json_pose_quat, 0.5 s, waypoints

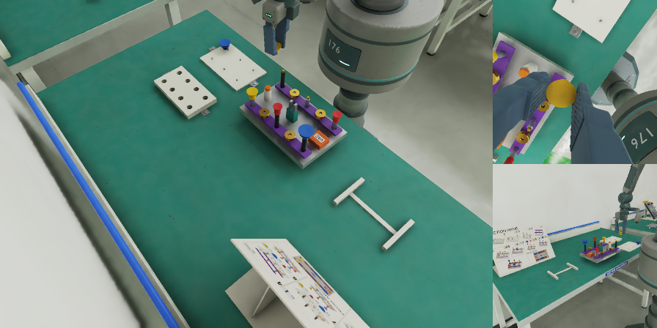R 376 -61 1003, 1 -1 -100, -96 -28 0, 30. Base. Camera 941 550 1652, -31 -45 -84, -79 61 -3
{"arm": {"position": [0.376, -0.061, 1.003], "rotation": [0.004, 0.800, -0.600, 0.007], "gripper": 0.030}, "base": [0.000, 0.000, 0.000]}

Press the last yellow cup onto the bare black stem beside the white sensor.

{"arm": {"position": [0.380, -0.019, 1.014], "rotation": [-0.002, 0.798, -0.603, 0.002], "gripper": 0.000}}
